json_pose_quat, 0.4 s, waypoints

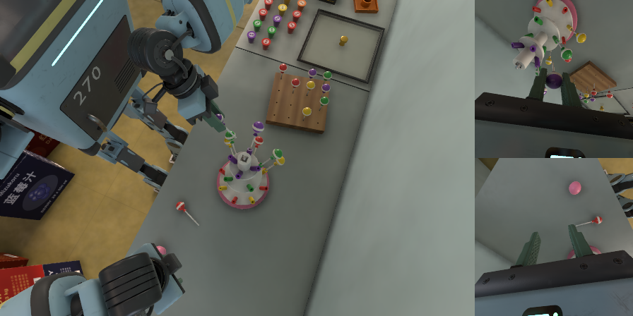R 411 -345 1008, 0 -1 -100, -87 49 0, 50. L 390 -4 1085, 48 1 -88, -46 86 -24, 25. Base. Camera 532 -232 1609, -13 29 -95, 93 37 -1
{"right": {"position": [0.411, -0.345, 1.008], "rotation": [0.003, 0.503, -0.864, 0.004], "gripper": 0.050}, "left": {"position": [0.390, -0.004, 1.085], "rotation": [0.240, -0.261, 0.933, -0.064], "gripper": 0.025}, "base": [0.000, 0.000, 0.000]}

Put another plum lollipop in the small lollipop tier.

{"right": {"position": [0.411, -0.345, 1.009]}, "left": {"position": [0.385, -0.055, 1.096], "rotation": [0.271, -0.240, 0.929, -0.075], "gripper": 0.019}}
